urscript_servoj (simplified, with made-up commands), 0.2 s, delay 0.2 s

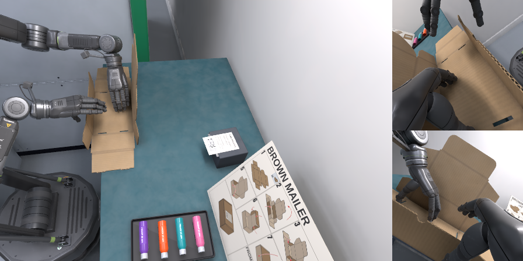R joints 6 7 -60 118 -43 -68 59, 370 64 945, 52 19 -84, 84 6 53, 96, tips 15 -12 123, 21 106 124, 4 106 126, -13 107 122, -28 105 102. L joints 34 33 -32 81 79 -81 -68, 458 188 876, 1 -2 -100, -3 100 -3, 96, tips 16 9 122, 21 -106 124, 4 -106 125, -13 -107 121, -28 -103 103. Torso joints 386. Base. Camera 550 -612 1671, 20 58 -79, 97 -21 9
right: servoj([0.1085, 0.1247, -1.0420, 2.0570, -0.7582, -1.1840, 1.0301])
right: rq_move(0)
right: set_thumb([0.015, -0.012, 0.123])
right: set_index([0.021, 0.106, 0.124])
right: set_middle([0.004, 0.106, 0.126])
right: set_ring([-0.013, 0.107, 0.122])
right: set_little([-0.028, 0.105, 0.102])
left: servoj([0.5972, 0.5764, -0.5627, 1.4141, 1.3702, -1.4211, -1.1853])
left: rq_move(0)
left: set_thumb([0.016, 0.009, 0.122])
left: set_index([0.021, -0.106, 0.124])
left: set_middle([0.004, -0.106, 0.125])
left: set_ring([-0.013, -0.107, 0.121])
left: set_little([-0.028, -0.103, 0.103])
set_torso([0.386])
set_base([0.000, 0.000, 0.0000])

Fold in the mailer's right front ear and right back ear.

right: servoj([0.0971, 0.0625, -1.0406, 2.0291, -0.8119, -1.2838, 1.0381])
right: rq_move(1)
right: set_index([0.021, 0.105, 0.125])
right: set_little([-0.028, 0.104, 0.103])
left: servoj([0.5967, 0.5728, -0.5792, 1.4067, 1.3486, -1.4229, -1.1802])
left: set_thumb([0.015, 0.008, 0.122])
left: set_middle([0.004, -0.102, 0.127])
left: set_little([-0.028, -0.104, 0.102])
set_base([0.000, 0.000, 0.0001])
